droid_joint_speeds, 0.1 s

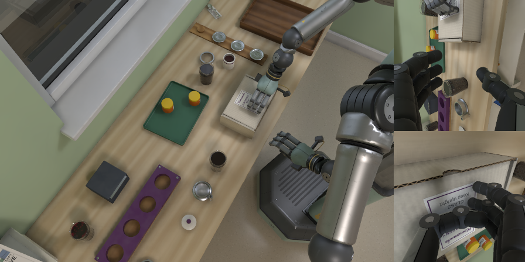R joints 67 7 -111 81 -36 -4 47, 409 157 85, -9 51 -86, -34 79 51, 0, tips 0 22 109, 23 27 146, 0 19 143, -23 23 147. L joints -54 54 -53 135 67 -7 24, 204 256 177, 81 0 -58, -57 -17 -80, 50, tips 0 35 145, 23 -33 146, 0 -33 147, -23 -33 147. Torso joints 871. Base. Camera 57 777 1288, 32 -27 -91, -65 -76 0

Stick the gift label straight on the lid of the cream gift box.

[0.07, 0.27, 0.04, 0.36, -0.04, -0.09, 0.02, 1.00, 0.000, 0.001, 0.015, 0.000, 0.000, 0.000, 0.000, 0.000, 0.000, 0.000, 0.000, 0.000, -0.01, -0.02, -0.01, 0.00, 0.01, 0.02, -0.03, 0.60, 0.000, 0.000, 0.000, 0.000, 0.000, 0.000, 0.000, 0.000, 0.000, 0.000, 0.000, 0.000, 0.000, 0.000, 0.000, 0.00]
